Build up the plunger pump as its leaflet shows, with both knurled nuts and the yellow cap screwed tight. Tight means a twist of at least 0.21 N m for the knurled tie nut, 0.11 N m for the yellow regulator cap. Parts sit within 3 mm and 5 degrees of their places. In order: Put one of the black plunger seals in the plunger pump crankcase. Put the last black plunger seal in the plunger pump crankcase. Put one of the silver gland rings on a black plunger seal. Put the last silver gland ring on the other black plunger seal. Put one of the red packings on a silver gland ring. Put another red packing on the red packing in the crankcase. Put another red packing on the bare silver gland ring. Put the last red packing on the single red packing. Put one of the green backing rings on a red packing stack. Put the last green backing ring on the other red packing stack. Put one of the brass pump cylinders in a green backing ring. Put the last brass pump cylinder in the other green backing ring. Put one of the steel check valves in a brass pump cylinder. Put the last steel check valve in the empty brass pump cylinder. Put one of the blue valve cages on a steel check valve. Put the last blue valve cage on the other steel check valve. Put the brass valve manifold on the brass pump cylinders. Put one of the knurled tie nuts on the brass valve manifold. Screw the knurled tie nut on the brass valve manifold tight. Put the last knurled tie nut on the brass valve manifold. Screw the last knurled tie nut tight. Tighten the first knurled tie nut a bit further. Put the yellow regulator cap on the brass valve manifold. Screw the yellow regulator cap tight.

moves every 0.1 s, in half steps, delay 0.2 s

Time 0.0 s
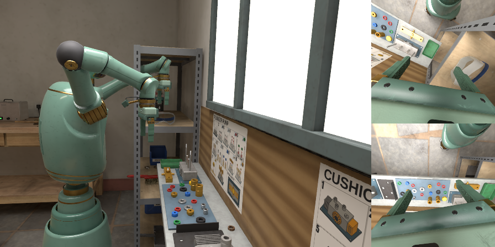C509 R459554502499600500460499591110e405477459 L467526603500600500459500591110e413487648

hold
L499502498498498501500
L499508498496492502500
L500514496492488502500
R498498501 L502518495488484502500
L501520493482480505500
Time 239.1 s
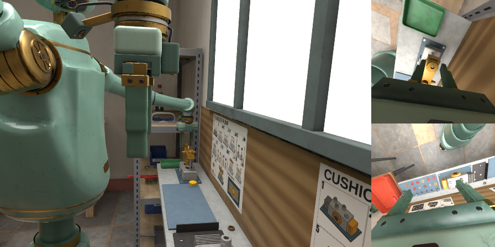C509 R484517331499600501490499600110e420434308 L500582585499600501593500537037e437510554

L499500498499398498500
L499500498499400498500
L500498500499400498500e504490503
L500498500497398499500
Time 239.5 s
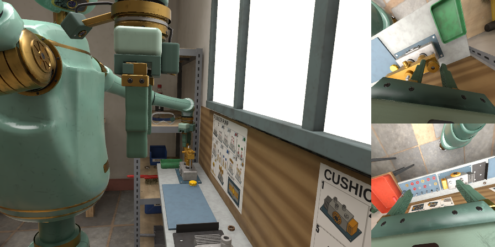C509 R483516331499600501490499600110e420434308 L500583586499600502531499595037e437510554

L500498500497398499500
L500500500500398500500
L498500501500398500500
L499500498499400498500
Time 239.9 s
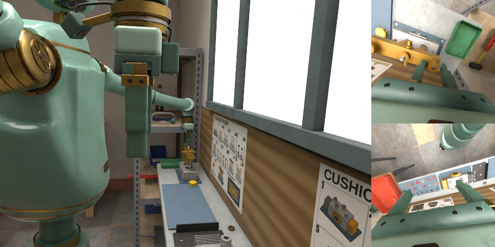C509 R483517331499600501490499600110e420434308 L500582586499600501456499590037e438509554

L499498498499400498500
L500498500499398498500
L498500501499398498500
L500500500499398498500
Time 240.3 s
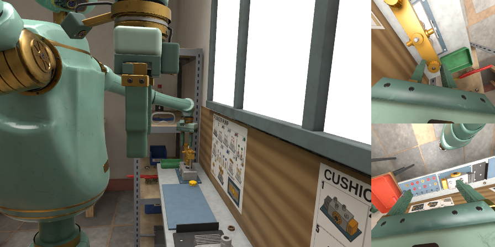C509 R483516331499600501490499600110e420434308 L500583586499600502410499543037e438508554

L500498500498398501500
L499498498498406501500e504490500
L499500498500442500500
L498500501502480499500
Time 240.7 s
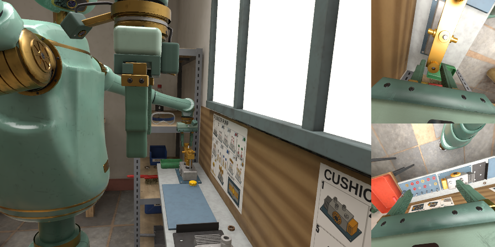C509 R483516331499600501490499600110e420434308 L500583586499600501405499468037e438508554

hold
L498498501500500500500
hold
L502498499500508500463
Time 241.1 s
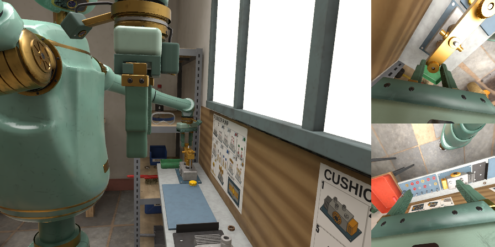C509 R483516331499600501490499600110e420434308 L500583586499600502417500444037e438507555

L500500500500544500500
L500500500500580500500
L500500500500598500500
L500500500500602500500
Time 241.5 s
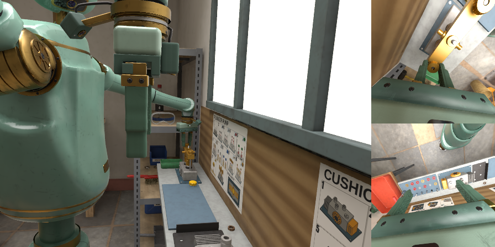C509 R483516331499600501490499600110e420434308 L500582586499600502410500456027e438507555

L500500500501602502500
L500500500501602502500
L500500500501602502500
L503500501501602502500
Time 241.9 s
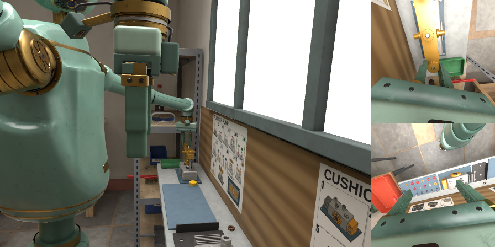C509 R483516331499600501490499600110e420434308 L500582586499600501404499529027e437508555

L503500501501602502500
L503500501503602501500e502498499
L503500501503602501500
L502500499503602501500
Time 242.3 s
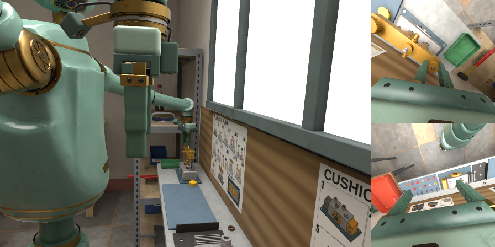C509 R483516331499600501490499599110e420434308 L500583586499600501452499588027e437509554

L502500499503602501500
L502500499503600501500
L502500499503602501500
L502500499503602501500
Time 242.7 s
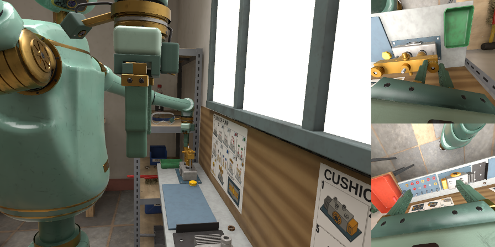C509 R483516331499600501490499600110e420434308 L500583586499600501527500596027e437510554

L502500499502602499500
L502500499502602499500
L502500499502602499500e499498503
L502500499502602499500
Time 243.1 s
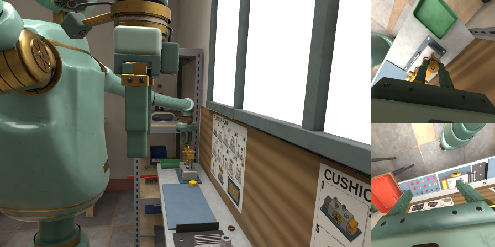C509 R483516331499600501490499600110e420434308 L500583586499600501586501550027e437511554

L502500499502602499500
L502500499503602501500
L502500499501602502500
L502500499500594500500
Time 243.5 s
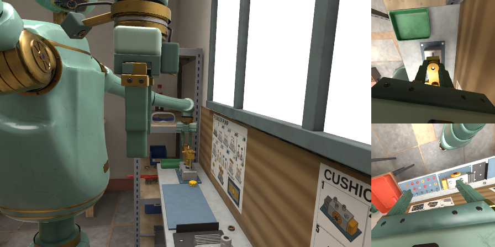C509 R483516331499600501490499600110e420434308 L500583586499600501597501476027e437511554

L500500500500558500500
hold
L500500500500504500500
hold
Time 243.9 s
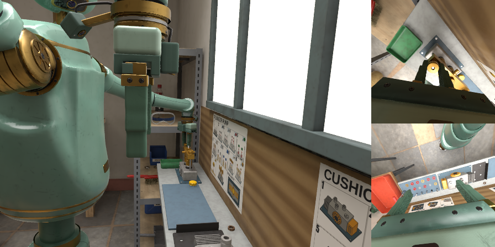C509 R483516331499600501490499600110e420434308 L500583586499600501563501422027e437512554

hold
L502500499500456500510
L500500500500414500500
L500500500500398500500
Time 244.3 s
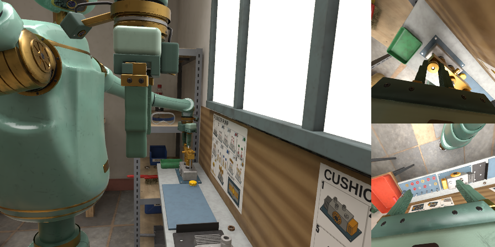C509 R483516331499600501490499600110e420434308 L500583586499600501562501422027e437512554

L497498499500398500500e499490503
L497498499499398498500
L500498500499398498500
L500500500500398500500
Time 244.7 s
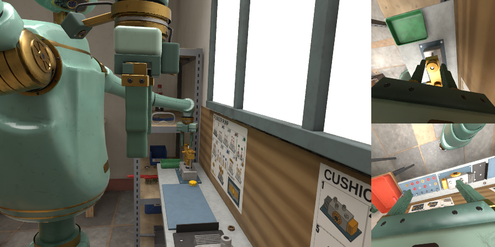C509 R483516331499600501490499600110e420434308 L500583586499600501598502481037e438511554

L500500500500400500500
L499500498499400498500
L497498499499398498500
L498498501497398499500
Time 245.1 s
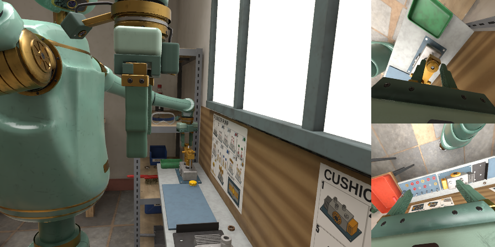C509 R484517331499600501490499600110e420434308 L500583586499600502584500555037e437510554

L500500500497398499500
L502500499500398500500
L500498500500398500500e501490502
L499498498499398498500
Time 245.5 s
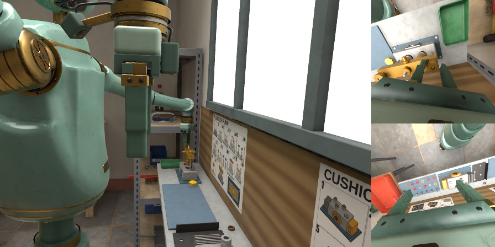C509 R483516331499600501490499600110e420434308 L500583586499600501522499598037e437510554

L499500498499400498500
L500500500500400500500
L500498500500398500500
L500498500499398498500
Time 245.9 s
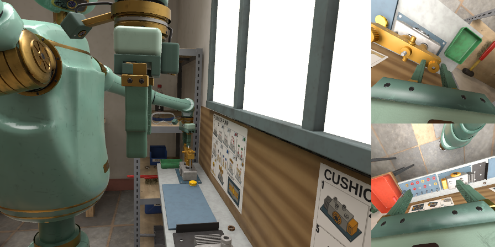C509 R483516331499600501490499600110e420434308 L500583586499600502440498580037e438509554

L498500501499398498500
L498500501499398498500
L499500498499398498500
L499498498499400498500e502490504
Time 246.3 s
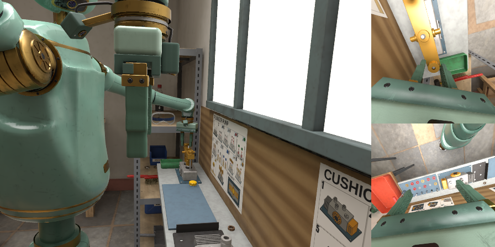C509 R483516331499600501490499600110e420434308 L500583586499600502403498525037e438508554

L500498500499406498500
L498498501500442500500
L498500501500480500500
L500500500
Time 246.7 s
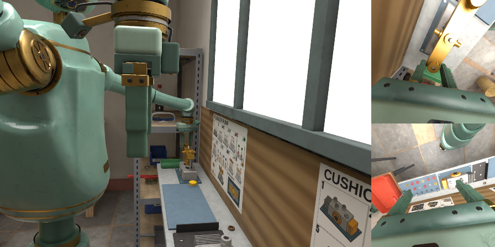C509 R483516331499600501490499600110e420434308 L500583586499600501415500447037e438507555

hold
L500498500500508500463
L500498500500544500500
L499500498500580500500
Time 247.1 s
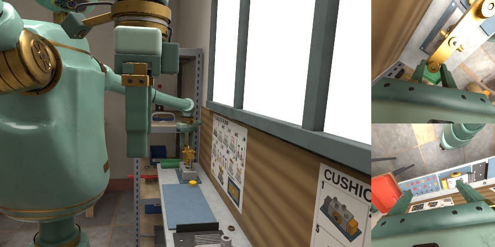C509 R483516331499600501490499600110e420434308 L500583586499600502417500444037e438507555

L500500500500598500500
L500500500501602502500
L500500500501602502500
L500500500501602502500
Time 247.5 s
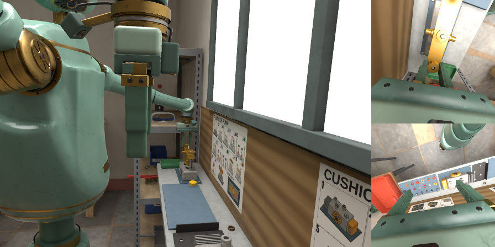C509 R483516331499600501490499599110e420434308 L500583586499600501400499491026e438508555

L500500500501602502500
L500500500501602502500
L502500499503602501500e503498501
L502500499503602501500
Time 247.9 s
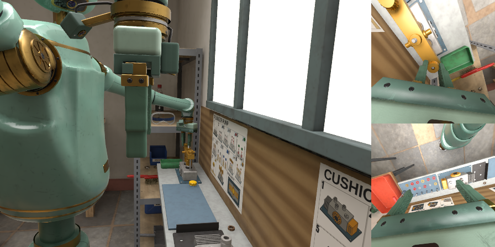C509 R483516331499600501490499600110e420434308 L500583586499600501422499563026e437509554

L502500499503602501500
L502500499503602501500
L502500499503602501500
L502500499503602501500
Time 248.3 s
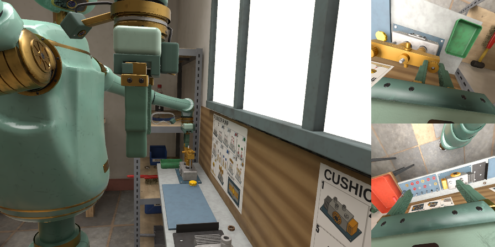C509 R483516331499600501490499599110e420434308 L500583586499600501489499599026e437509554

L502500499503602501500
L502500499503602501500
L502500499503602501500
L502500499503602501500
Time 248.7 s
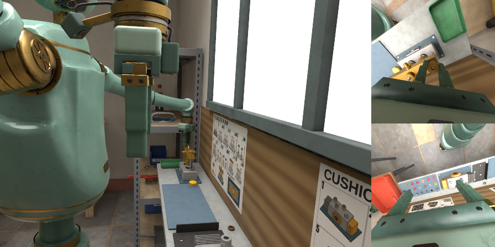C509 R483516331499600501490499600110e420434308 L500583586499600500569500573026e437511554

L502500499502602499500e498496501
L502500499502600499500
L502500499502602499500
L502500499502602499500
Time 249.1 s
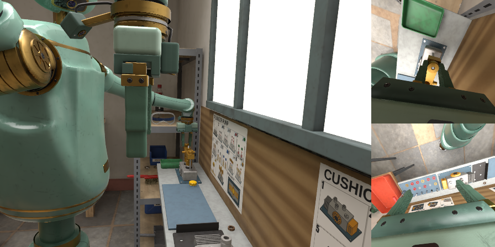C509 R483516331499600501490499600110e420434308 L500583586499600501599501514026e438511554

L502500499500602500500
L502500499501594502500
L502498499503558501500
L500498500502522499500
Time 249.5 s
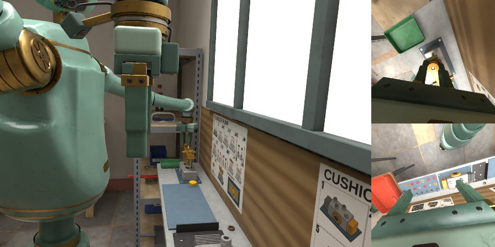C509 R483516331499600501490499599110e420434308 L500583586499600501575501434026e438512553

L500498500500504500500
hold
hold
hold
